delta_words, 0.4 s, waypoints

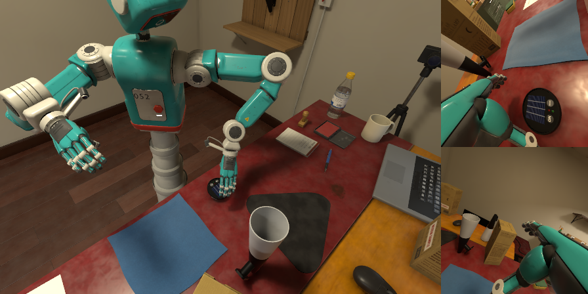R -199 323 309, 62 79 -3, 47 -40 -79, 63, tips 10 -24 69, 14 87 70, 2 88 71, -8 88 68, -21 83 54. L 27 589 475, -15 98 11, -1 -12 99, 63, tips 10 24 69, 14 -87 70, 3 -88 71, -8 -88 68, -20 -82 55. Camera 666, 3 69 73, 100 -4 0

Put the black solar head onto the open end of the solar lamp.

R right 0t500500500i500500500m500500500r500500500l500500500 L left 9 down 46 away 10 tipnear 1 cw 3t500496504i500506505m500507505r500506505l501504504
